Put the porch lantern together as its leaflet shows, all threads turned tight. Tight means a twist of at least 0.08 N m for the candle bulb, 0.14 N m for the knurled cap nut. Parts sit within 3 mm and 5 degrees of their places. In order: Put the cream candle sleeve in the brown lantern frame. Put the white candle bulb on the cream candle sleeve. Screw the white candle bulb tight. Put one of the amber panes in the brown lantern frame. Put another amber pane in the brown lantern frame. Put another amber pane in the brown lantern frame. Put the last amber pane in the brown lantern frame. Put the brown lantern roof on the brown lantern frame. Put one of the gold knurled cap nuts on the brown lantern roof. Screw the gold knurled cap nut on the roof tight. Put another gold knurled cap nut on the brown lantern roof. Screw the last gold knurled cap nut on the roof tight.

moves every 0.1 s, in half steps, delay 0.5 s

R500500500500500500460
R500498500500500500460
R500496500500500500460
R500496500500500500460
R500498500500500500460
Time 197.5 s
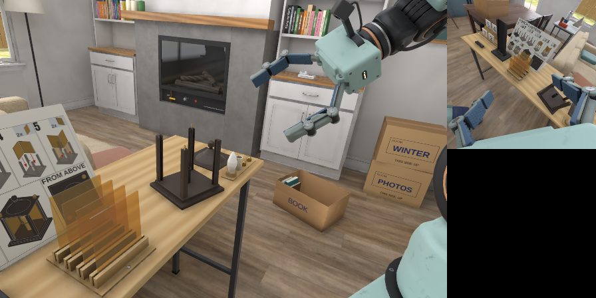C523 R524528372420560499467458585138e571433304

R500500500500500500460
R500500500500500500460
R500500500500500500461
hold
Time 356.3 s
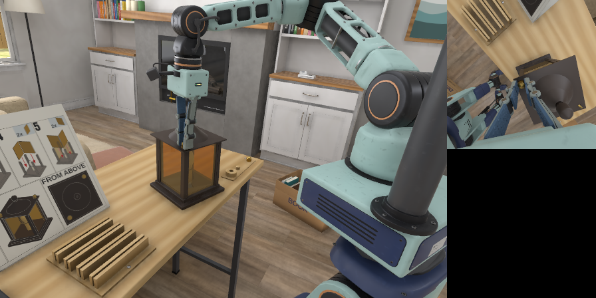C523 R482566419499600499441500580018e563480455

R505500502499604498500
R505500502501604497500
R507500502501602497500e496464467
R507498502501604497500
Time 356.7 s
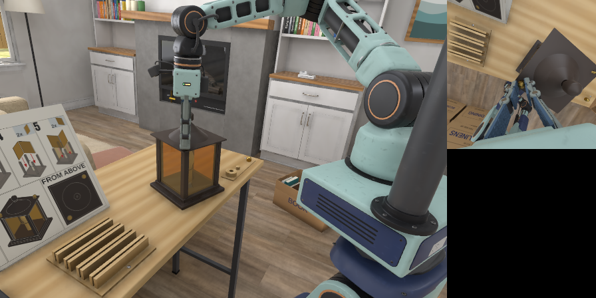C523 R482566419499600499499501600018e563474451

R507498502501602497500
R507498502501604497500
R507498502501602497500e493470464
R507498502499604498500
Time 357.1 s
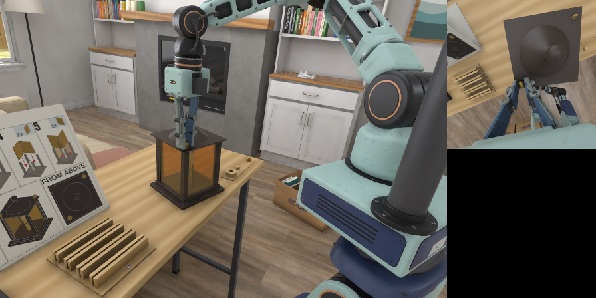C523 R482566419499600498569502572017e562466445

R507498502499604498500
R507498502501602497500
R507498502501590497500
R507498502501552497500
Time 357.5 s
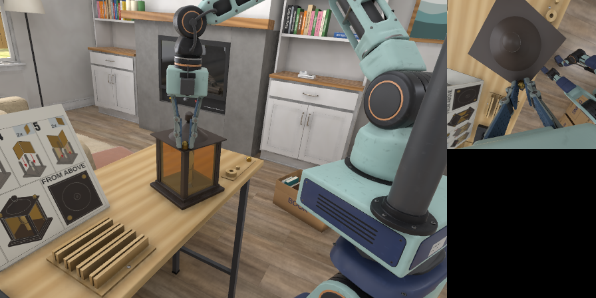C523 R482566419499600499600501502017e561458437

R507498502501518497500
hold
hold
R502500499500500500500
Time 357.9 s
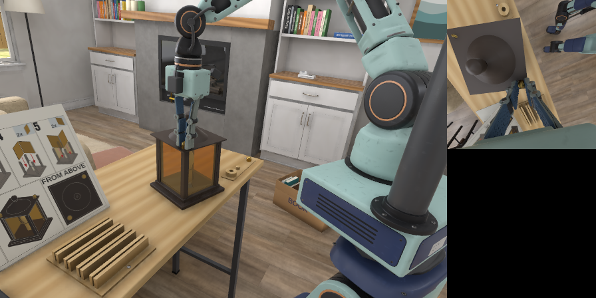C523 R482566419499600499573500432017e560453429

hold
hold
hold
R500500500
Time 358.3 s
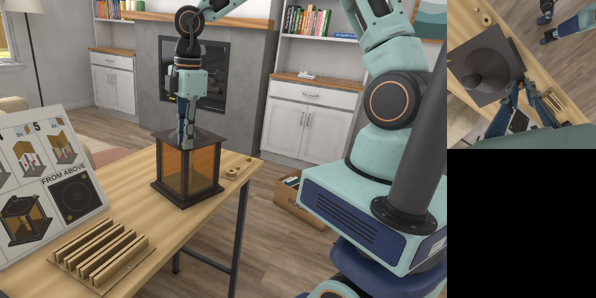C523 R482566419499600499555500417017e559451426

hold
hold
hold
R500500500500500500511
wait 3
R500500500500498500500
R503500501499466498500
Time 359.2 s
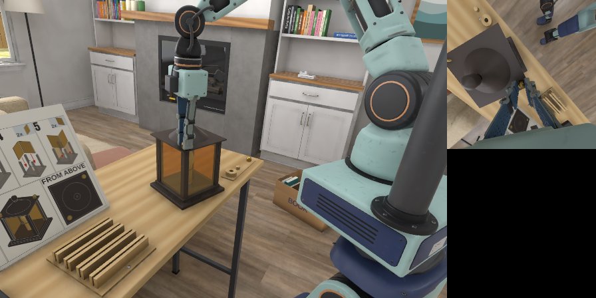C523 R482566419499600499555500417017e559451426

R507498502499424498500
R505500502500404500500
R502500499500398500500
R500500500502400499500e506530540
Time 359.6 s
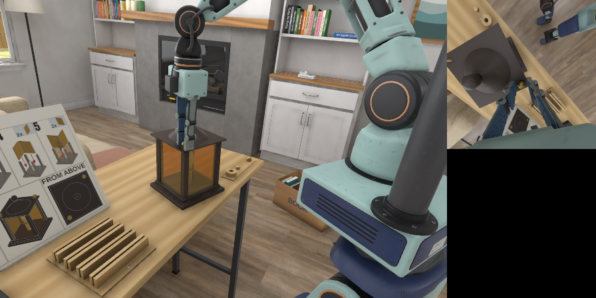C523 R482566419499600499556500417029e559451426

R498500501500398500500
R500500500500400500500
R500500500500400500500
R499502498500400500500
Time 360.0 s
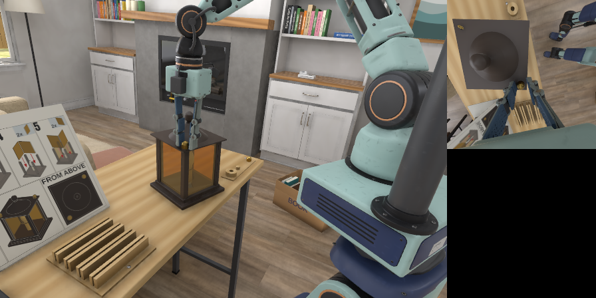C523 R483566419499600499592500460029e560454431

R498502501500400500500e502538535
R498500501500398500500
R500500500500398500500
R500500500502400499500e500538530
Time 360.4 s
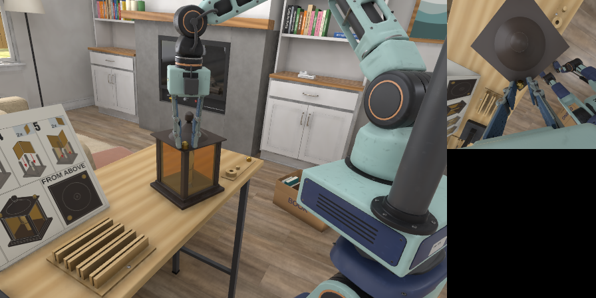C523 R483565419500600499593501536029e562460439

R500500500502400499500
R500502500500398500500
R499502498500398500500e500538523
R500500500500400500500
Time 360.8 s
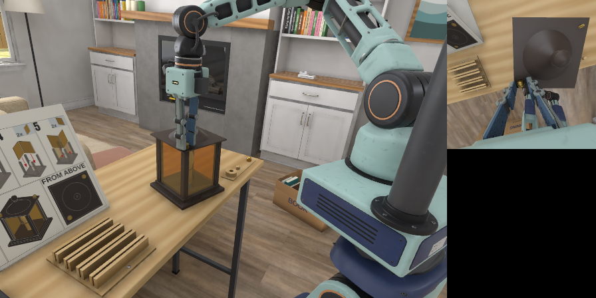C523 R483566419500600499541501591029e562468447

R500500500500400500500
R500500500500400500500e496538518
R500500500502398499500
R498500501502400499500
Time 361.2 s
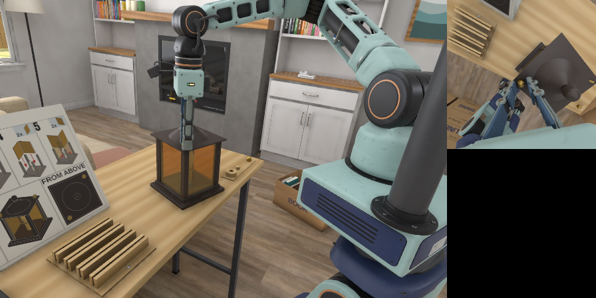C523 R483566419500600499465501594029e563476453

R499500498500398500500e493534511
R500502500500398500500
R500500500502398499500e495534510
R500500500502400499500
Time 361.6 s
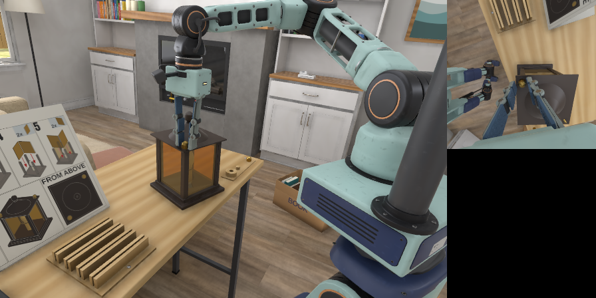C523 R483566419499600499410500543029e563484457

R499500498501400497500
R500500500502400499500e494526507
R500500500500400500500
R501502502500434500500
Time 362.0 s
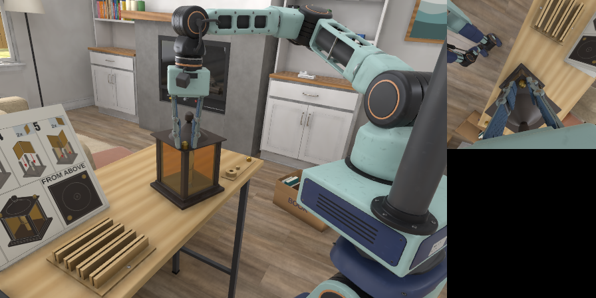C523 R483566419499600499406499467029e562491460

hold
R499500498500496500500
R499500498500500500484
hold
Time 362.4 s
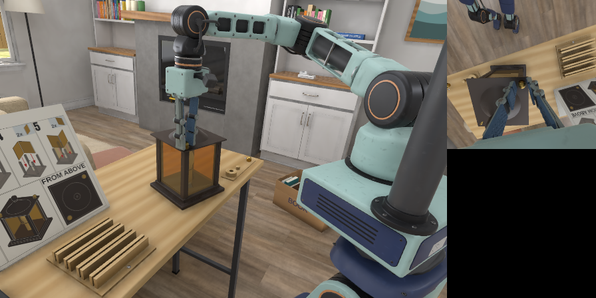C523 R483566419499600499456499410029e561498462

hold
hold
R501498502500502500500
R501498502500534500500e499496498
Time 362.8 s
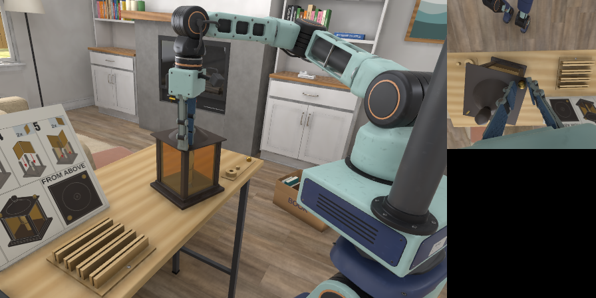C523 R483566419499600499475499403028e561500462

R501498502500576500500
R501498502500598500500
R501500502500602500500e504474494
R501500502500604500500
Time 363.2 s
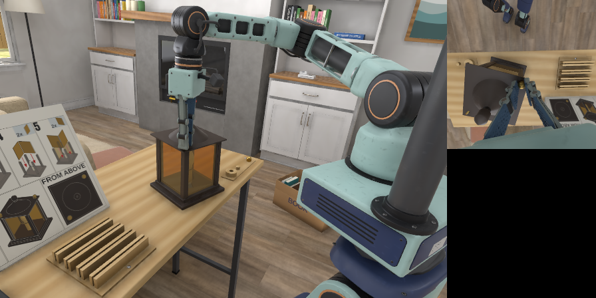C523 R483566419499600499475499403018e561500462

R501498504498604501500
R503500503500604500500e507470491
R503500503500602500500
R503500503500602500500
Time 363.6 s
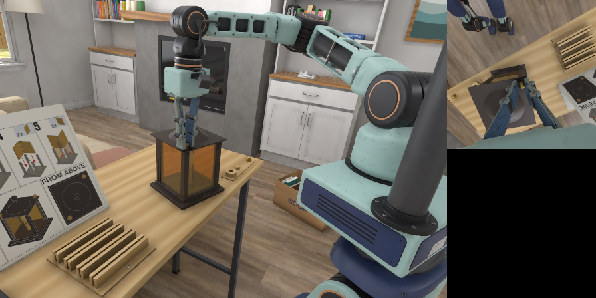C523 R483566419500600499427499432018e561496461

R503500503500602500500e503468486
R505500502499580498500
R505500502501552497500
R505500502502538499500
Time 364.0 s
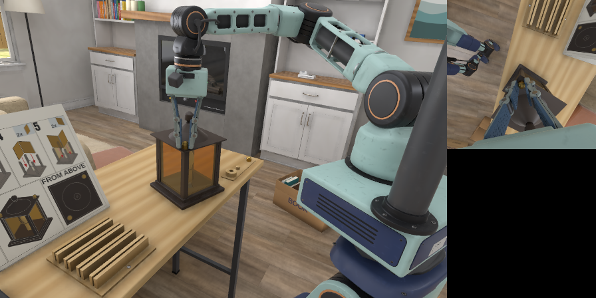C523 R482566419499600499400499503018e562490459

R505500502502536499500
R505500502499534498500
R505500502499536498500
R505500502499558498500e501484491
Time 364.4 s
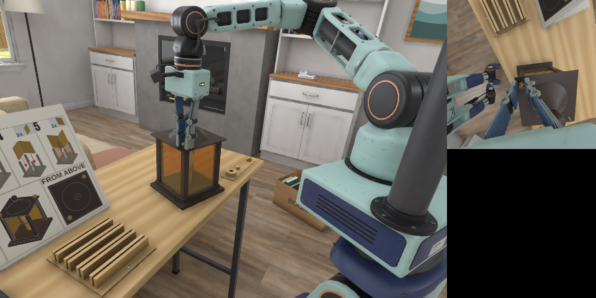C523 R482566419499600498423500563018e562484457

R505500502501582497500
R507500502502576499500
R507500502502552499500
R507500502499538498500
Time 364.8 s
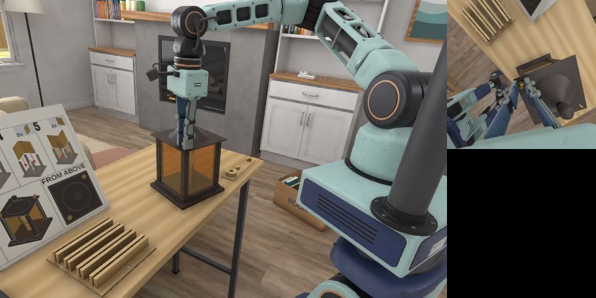C523 R482566419499600499442501581018e562481455

R507500502499534498500e499492496
R507500502499534498500
R507500502501536497500
R507500502501558497500
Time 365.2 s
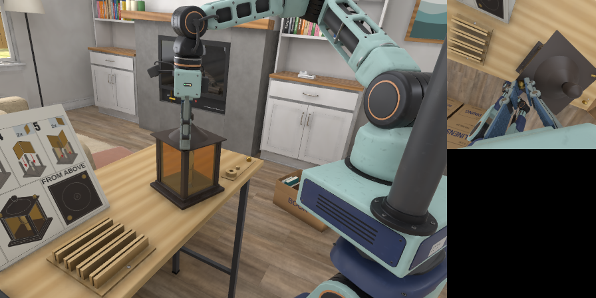C523 R482566419499600499489501599018e563476452

R507500502499586498500
R507500502499600498500e498466471
R506500500499602498500
R506500500499602498500
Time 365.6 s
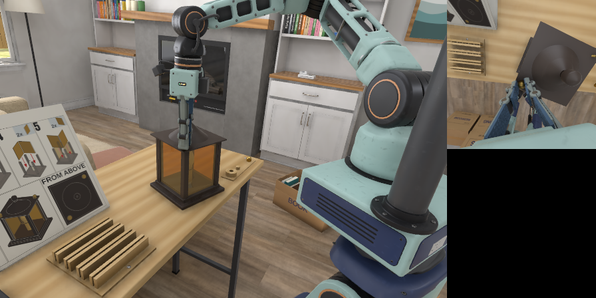C523 R482566419499600499516502599018e563473451

R506500500499602498500
R506500500499604498500e493468464
R506500500501604497500
R506500500501604497500
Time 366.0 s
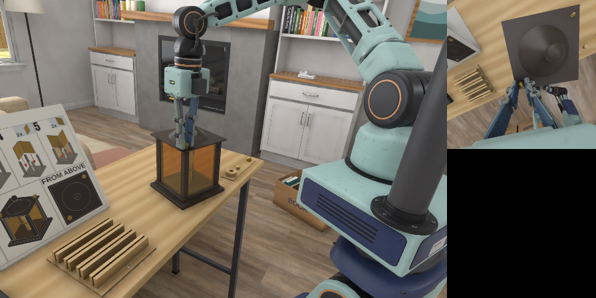C523 R482566419499600499572502570018e562467446

R506500500499602498500
R506500500499602498500
R506498500499600498500e492480467
R506498500499568498500
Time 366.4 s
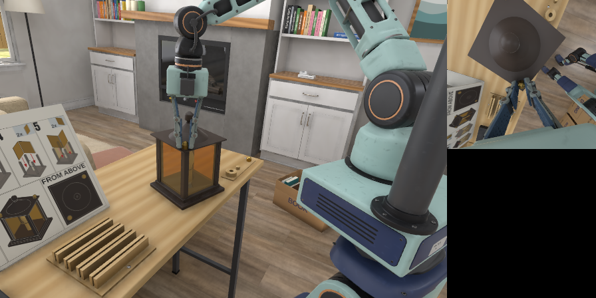C523 R482566419499600499600501500018e562459438

R506498500499528498500
hold
hold
R502500499500500500500
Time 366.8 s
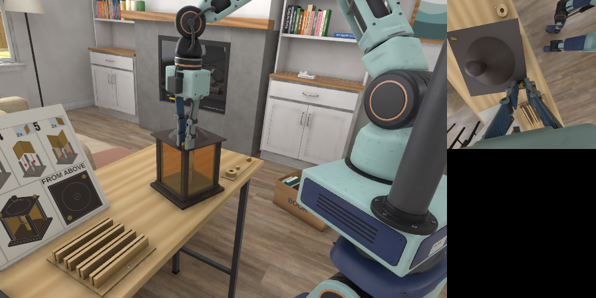C523 R482566419499600499571500430018e560453429

hold
hold
hold
R500500500
hold
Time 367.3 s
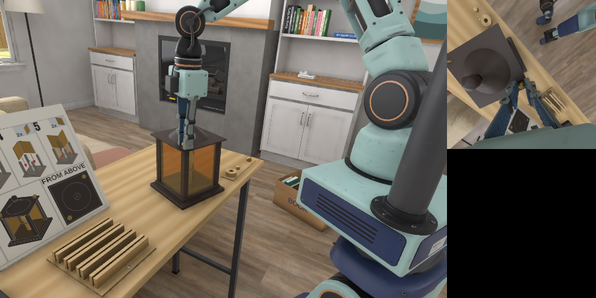C523 R482566419499600499555500417018e559451427

hold
hold
R500500500500500500510
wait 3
R500500500500496500500
R503500501501462497500
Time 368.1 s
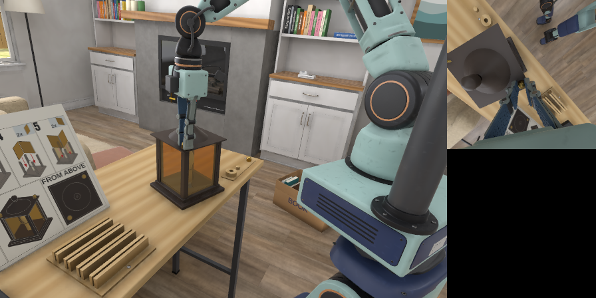C523 R482566419499600499555500417018e559452427

R504500500501422497500
R503500501500402500500
R503500501500398500500e511528541
R500500500500398500500
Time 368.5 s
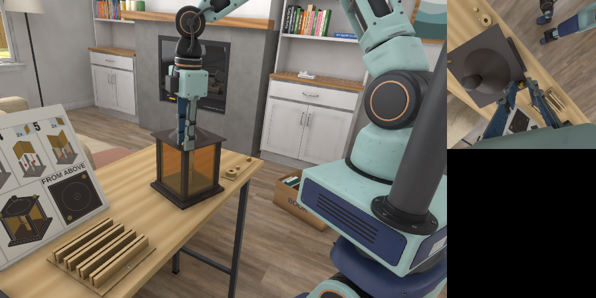C523 R482566419499600499555500417028e559452427

R498500501500398500500
R499500498500398500500
R499500498500398500500e504536539
R500500500500400500500
